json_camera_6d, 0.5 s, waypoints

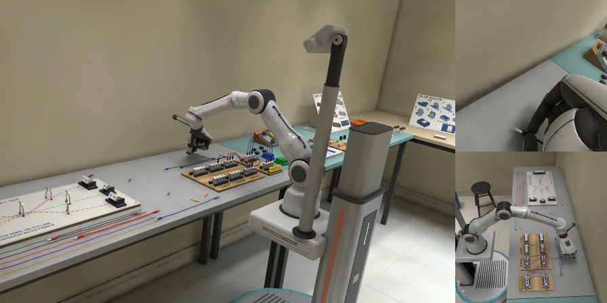R -193 14 2383, -27 89 36, 39 -24 89, 0, tips 25 54 154, 26 76 156, 10 62 93, -14 59 82, -30 58 75. Base. Camera 785, 12 -94 -31
{"arm": {"position": [-0.193, 0.014, 2.383], "rotation": [-0.881, -0.379, 0.284, 0.391, -0.242, 0.888], "gripper": 0.000, "thumb": [0.025, 0.054, 0.154], "index": [0.026, 0.076, 0.156], "middle": [0.010, 0.062, 0.093], "ring": [-0.014, 0.059, 0.082], "little": [-0.030, 0.058, 0.075]}, "base": [0.000, 0.000, 0.000]}

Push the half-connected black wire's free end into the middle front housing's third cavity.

{"arm": {"position": [-0.169, -0.024, 2.346], "rotation": [-0.949, -0.215, 0.232, 0.286, -0.270, 0.920], "gripper": 0.000, "thumb": [0.026, 0.059, 0.152], "index": [0.027, 0.070, 0.153], "middle": [0.010, 0.063, 0.089], "ring": [-0.015, 0.062, 0.079], "little": [-0.031, 0.060, 0.072]}, "base": [0.000, 0.000, 0.000]}
